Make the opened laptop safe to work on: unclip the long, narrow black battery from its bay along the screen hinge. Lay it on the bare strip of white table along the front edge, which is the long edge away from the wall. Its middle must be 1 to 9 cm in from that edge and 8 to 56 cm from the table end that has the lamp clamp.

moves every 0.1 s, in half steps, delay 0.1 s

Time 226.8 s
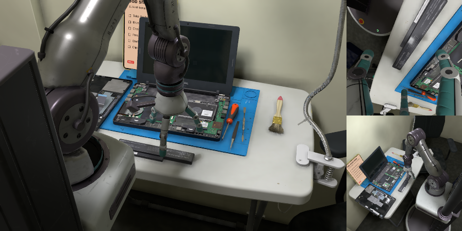C539 R496647420500600500529500596119t500432623i560535623m440534623e485536404

R502492500
hold
hold
hold
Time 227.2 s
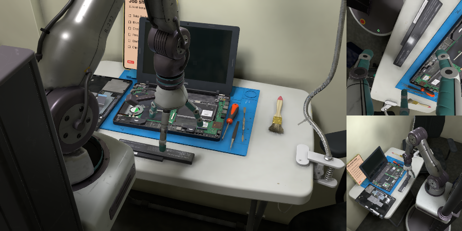C539 R497645420500600500529500596119t500431623i560535623m440534623e485535404

hold
hold
R502502500
hold
R500500498
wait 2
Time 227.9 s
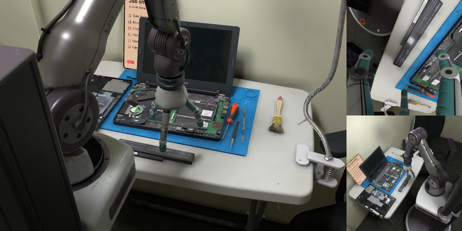C539 R497646420500600500529500596119t500431623i560535623m440534623e485535404

hold
hold
hold
hold
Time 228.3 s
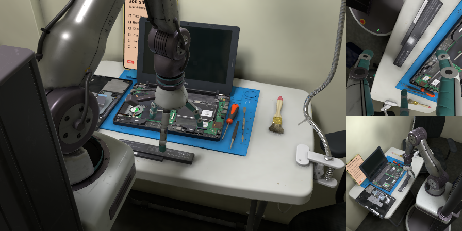C539 R497646420500600500529500596119t500431623i560535623m440534623e485535404

hold
hold
hold
